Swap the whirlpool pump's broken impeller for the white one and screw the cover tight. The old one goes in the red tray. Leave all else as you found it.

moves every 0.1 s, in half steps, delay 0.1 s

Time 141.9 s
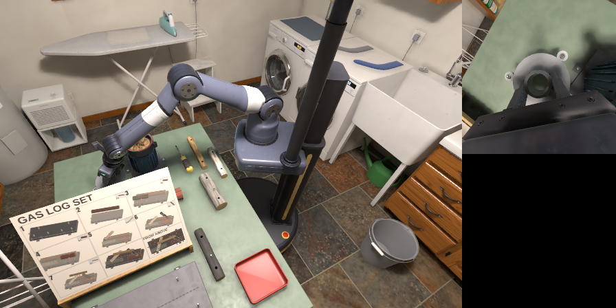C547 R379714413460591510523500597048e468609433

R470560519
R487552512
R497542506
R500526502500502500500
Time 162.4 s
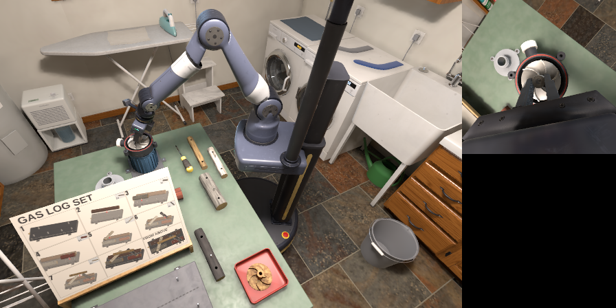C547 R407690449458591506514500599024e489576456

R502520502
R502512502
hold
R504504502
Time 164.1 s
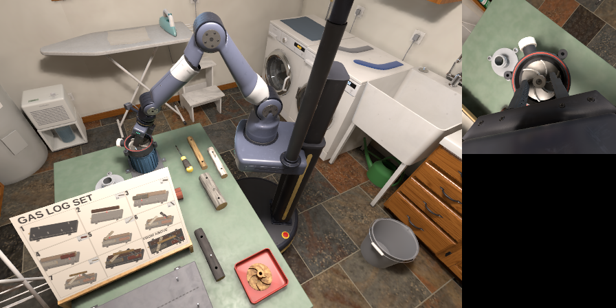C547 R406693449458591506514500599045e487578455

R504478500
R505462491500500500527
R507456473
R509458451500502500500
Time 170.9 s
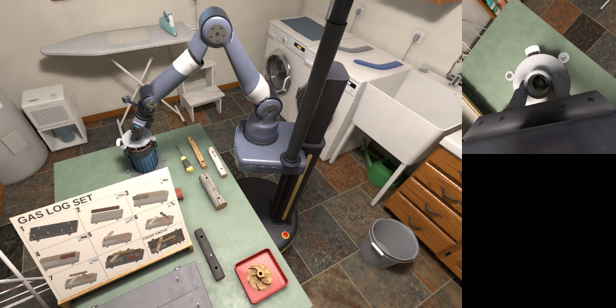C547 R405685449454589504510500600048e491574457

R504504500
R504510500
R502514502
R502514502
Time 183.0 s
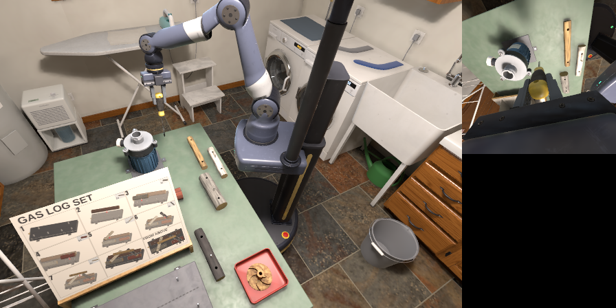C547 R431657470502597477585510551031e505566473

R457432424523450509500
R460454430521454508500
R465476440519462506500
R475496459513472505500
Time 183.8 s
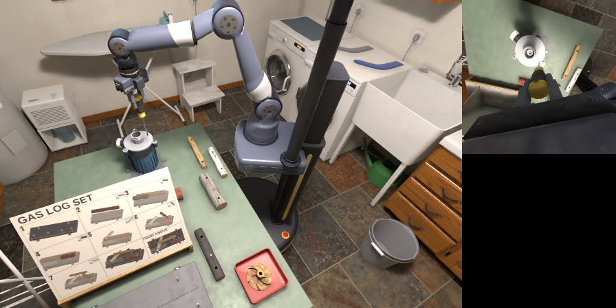C547 R418645450500600501553500585031e500568460

hold
hold
R526508497
R543518493
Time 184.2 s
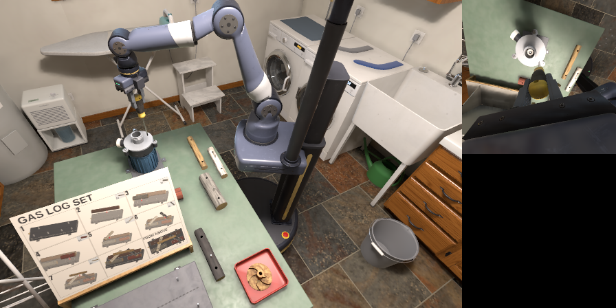C547 R419645450500600500552500585031e500568460

R534520494
R514520498
R504520502
R500518502500508500500
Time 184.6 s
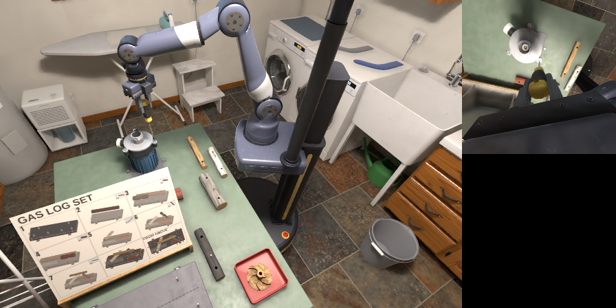C547 R424650448500600500552500585031e504566460

R502510502500550500500
R502508504500594498500
R502508504500614498500
R504508504500618498500
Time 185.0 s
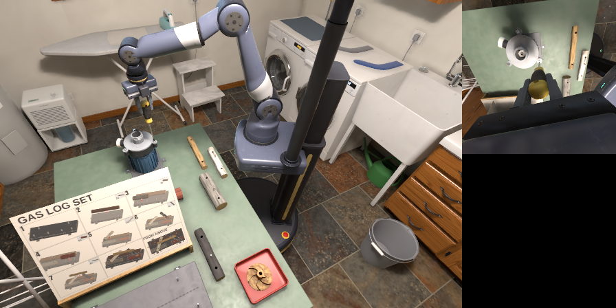C547 R424651449500600500585500552031e504566460

R504508504500618500500
R504508502502620500500
R502508502502620498500
R502508502500620500500
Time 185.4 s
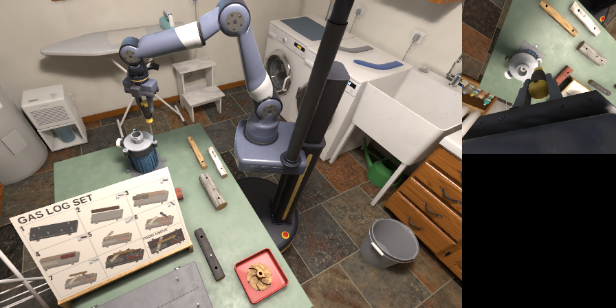C547 R425651449500600500595500468031e504566460

R504508502500622500500
R504506502502618500500
R502506500502618498500
R502506502502618498500
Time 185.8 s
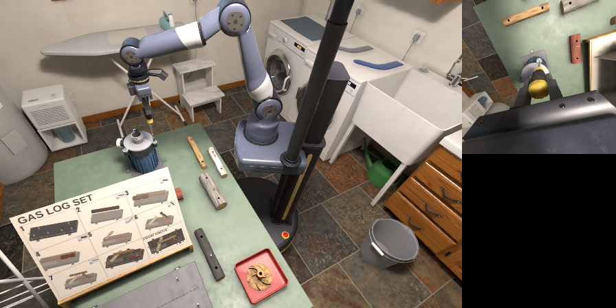C547 R426651448500600499535500406031e505566460

R502506502502620500500
R502506502502620500500
R500506500502618498500
R500506500502618498500
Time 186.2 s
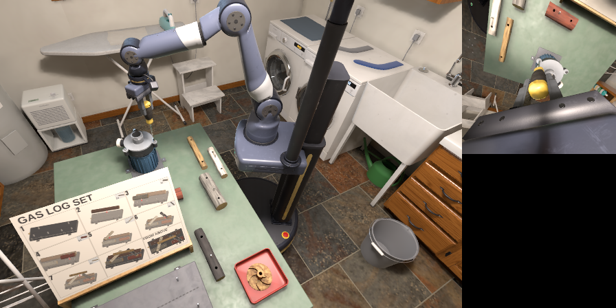C547 R426651448500600499449499414031e505566460

R500506502502620498500
R500506502502620498500
R500506502502622498500
R500506502502620498500
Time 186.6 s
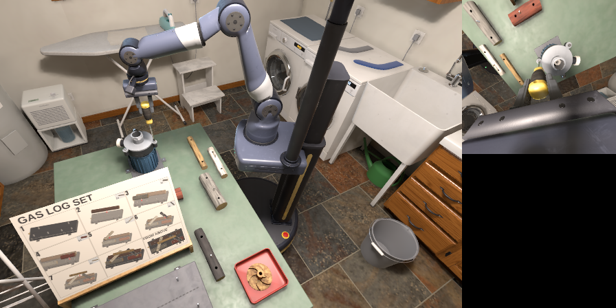C547 R425651447500600499401500485031e504566460

R500506504502620498500
R500506504502610498500
R500506504502572498500
hold
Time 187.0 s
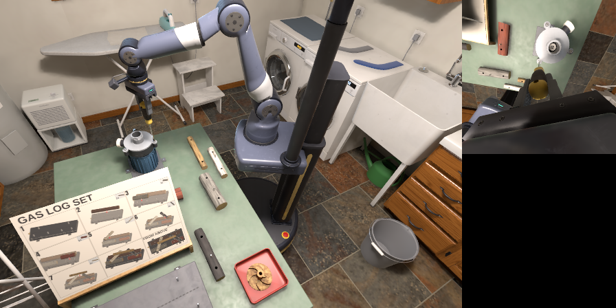C547 R425651447499600499422500562031e504566460

hold
hold
R502494504502506498500
R502484504502500498500
R504484504502456500500
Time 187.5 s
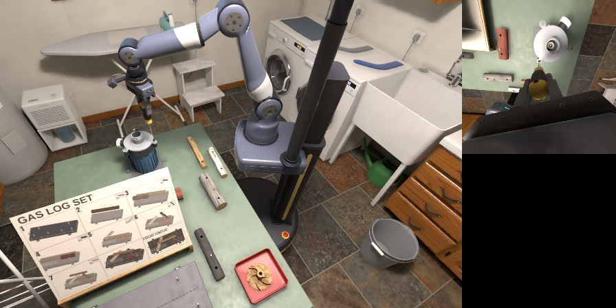C547 R424651447500600500426500567031e504567460

R504492500500408502500
R504496500498384500500
R504498502498380500500
R504498504500382500500
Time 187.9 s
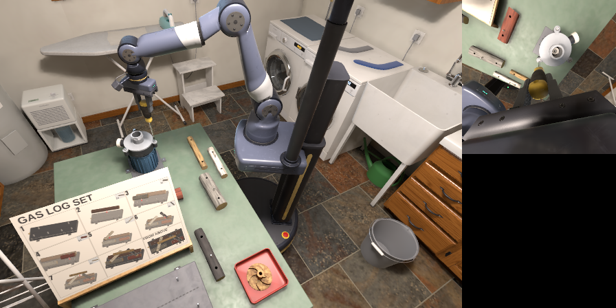C547 R425649448500600500402500518031e505566460

R504498504500380502500
R504498504500380500500
R504500504500382500500
R502500504500382500500
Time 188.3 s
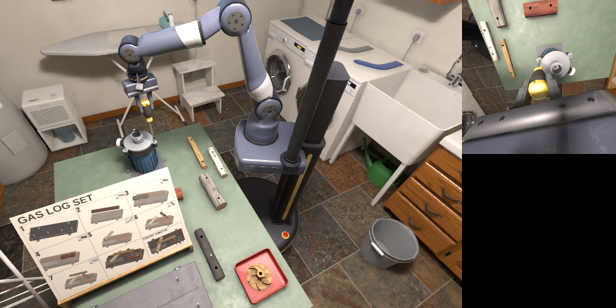C547 R426649448500600500425500434031e505566460

R502498504500382500500
R500498504500382500500
R500498504500382502500
R500500504500380502500
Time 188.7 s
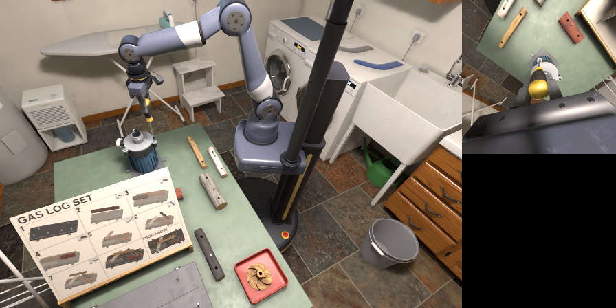C547 R426649448500600500504500400031e505566460

R500498504500380500500
R498498502500382500500
R498498502500382500500
R500498502500380502500
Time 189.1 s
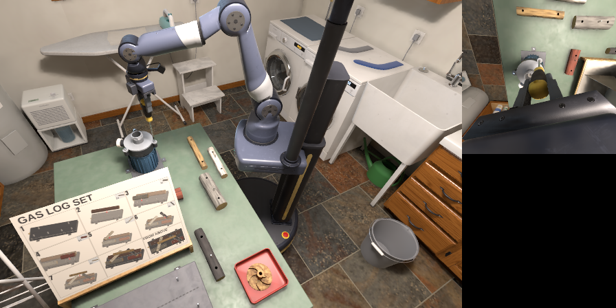C547 R425649449500600500580500440031e505566460

R500498500500382502500
R500498500500380500500
R498500500500380500500
R498498500500382502500
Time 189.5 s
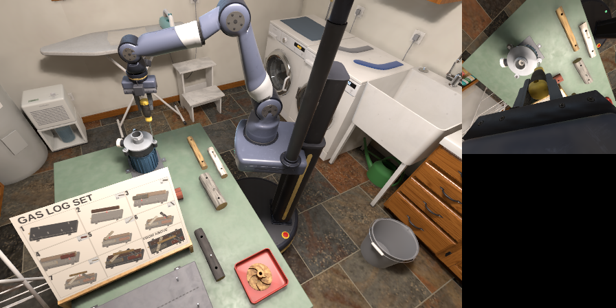C547 R425649449500600500597500526031e504566460

R500500500500390502500
R502508500500428500500
R502516500500482500500
R502512502498544500500
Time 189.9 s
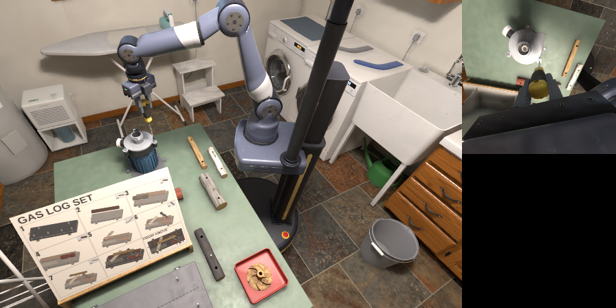C547 R424650449500600500554500584031e504566460

R504506504500594500500
R504504504500616500500
R504504504500622498500
R502504504500622498500
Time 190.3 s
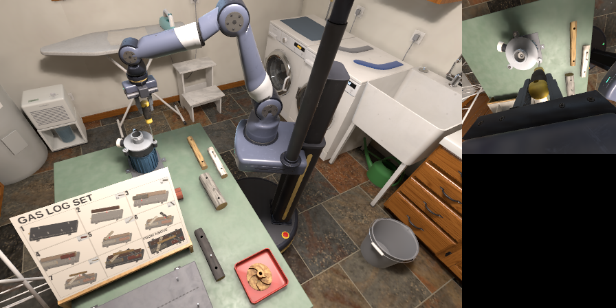C547 R425651449500600500590500544031e504566460

R504504502500618500500
R504504502500620500500
R504504502500620500500
R502504502500618500500
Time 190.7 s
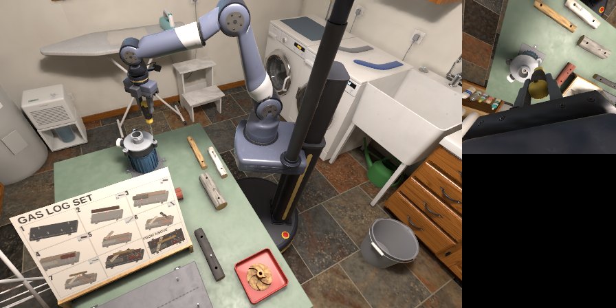C547 R425651449500600500590500456031e504566460

R502504502502620500500
R502504502502620500500
R502504502502620500500
R502504502502622500500
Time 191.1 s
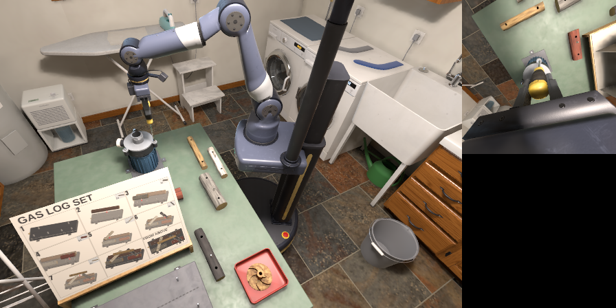C547 R426651448500600499524499403031e505566460

R500504500502620500500
R500504502502618498500
R500504502502620498500
R500504502502622500500
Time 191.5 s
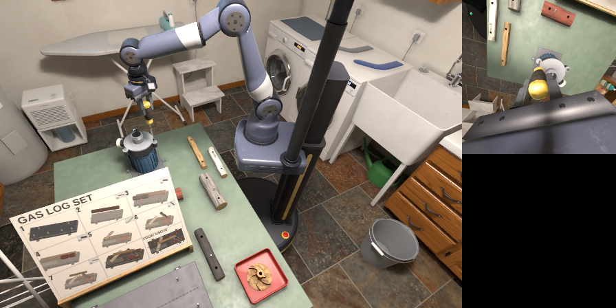C547 R425652448500600499440499420031e504566460

R500504502502620500500
R500504502502618498500
R500504504502620498500
R500504504502620498500
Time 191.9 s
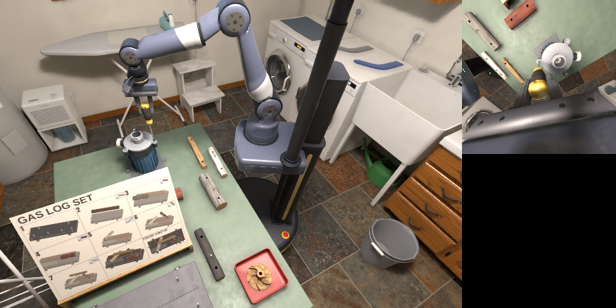C547 R425652447500600499400500497031e504566460

R500504504502612498500
R500504504502572498500
hold
hold
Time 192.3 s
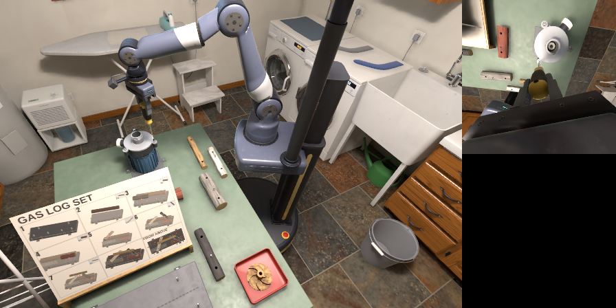C547 R424652447500600499424500565031e504567460

hold
R502492504502506500500
R504484504502500500500
R504484504502456500500
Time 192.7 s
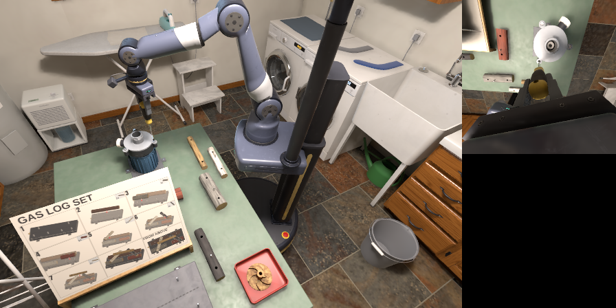C547 R424651448500600500426500568031e504566460

R504492500500408500500
R504498500500386500500
R504498502500380500500
R504498504500382500500
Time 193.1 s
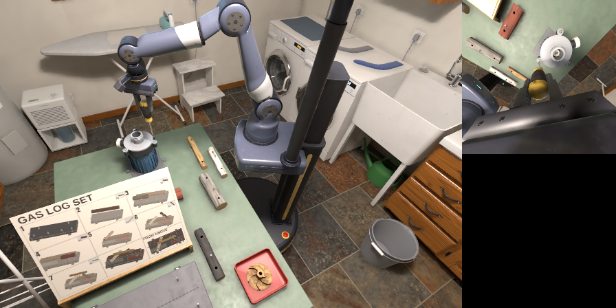C547 R425649448500600500400500507031e505566460

R504498504500380500500
R504500504500380500500
R502500504500380500500
R502498504500382500500
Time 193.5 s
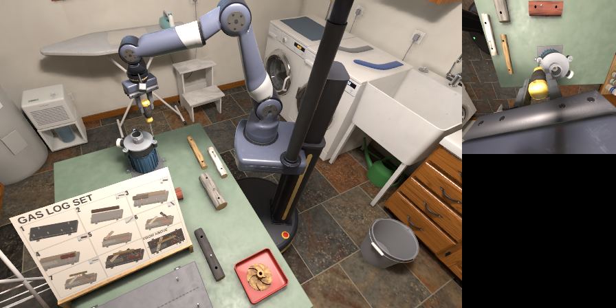C547 R426650448500600500432500427031e505566460

R502498504500380500500
R500498504500380500500
R500498504500380500500
R500500504500382500500
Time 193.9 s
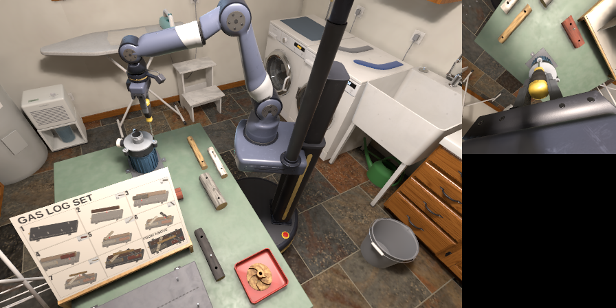C547 R425649449500600500515500401031e505566460

R500500504500382500500
R500498504500378500500
R498498502500380502500
R498498500500382502500
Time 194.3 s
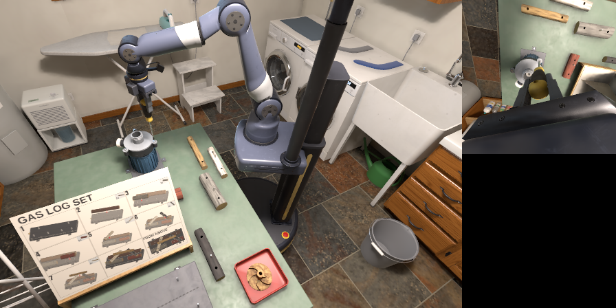C547 R425650449500600500586500450031e505566460

R500498500500380500500
R500498500500380500500
R498498500498380500500
R500498500498380502500
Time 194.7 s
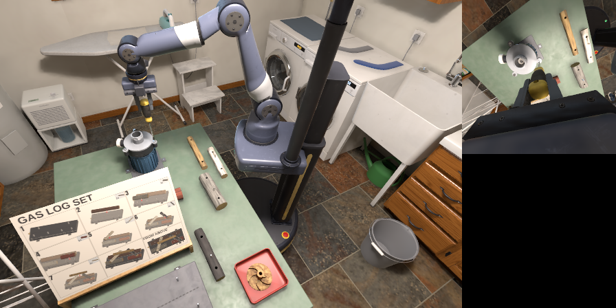C547 R424650449500600500593500536031e504566460

R500500500500388502500
R502508500500428502500
R502516500500482500500
R502512502500546500500
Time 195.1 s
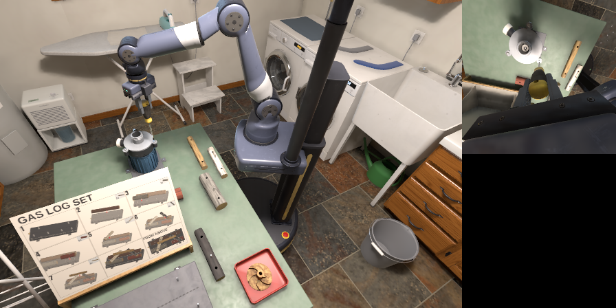C547 R424651448500600500553500585031e504566460

R502504504500594500500
R504502504500616500500
R504502504500620500500
R504504504500620500500
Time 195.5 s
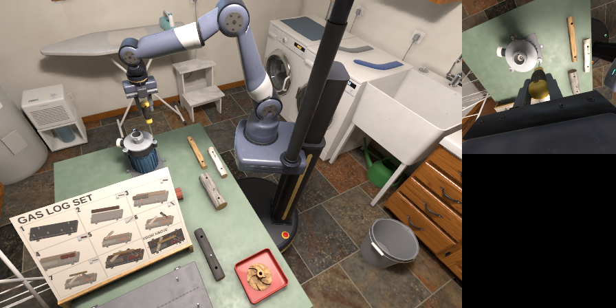C547 R425652449500600500595500532031e504567460

R502504504500620500500
R502502502500618500500
R502502502500620500500
R502502502500620500500
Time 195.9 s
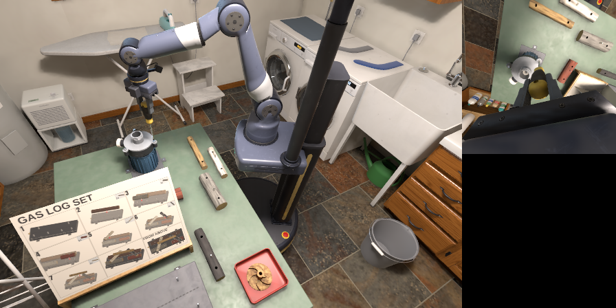C547 R425652449500600500585500448031e504566460

R502502502500620500500
R502502502502622500500
R502502500502620500500
R502502500502622500500
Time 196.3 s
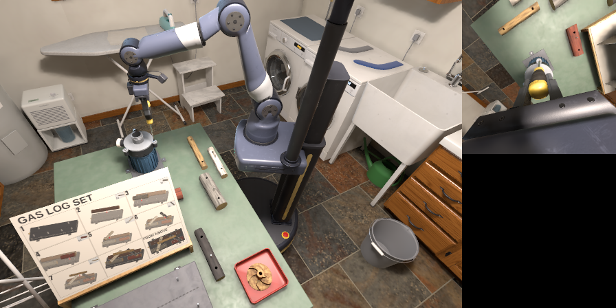C547 R426652448500600499513499401031e504566460

R502502502502620500500
R500502502502620500500
R500502502502622500500
R500504502502620498500
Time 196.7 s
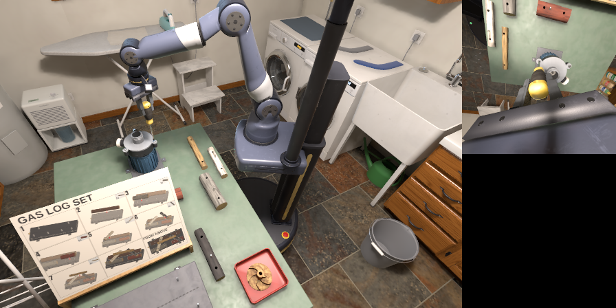C547 R425652448500600499431499427031e505566460

R500504502502620498500
R500504502502620498500
R500502502502622498500
R500502504502622498500
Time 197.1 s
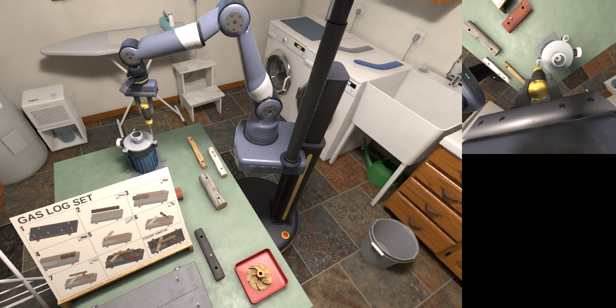C547 R425652447500600499400500507031e504566460

R500504504502612498500
R500502504502572498500
hold
hold
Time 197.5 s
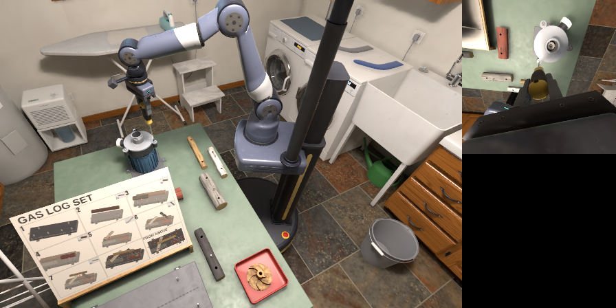C547 R424652448500600499425500566031e504567460

hold
R504492504502504500500
R504484504502500500500
R504484504502456500500
R504492500500408500500
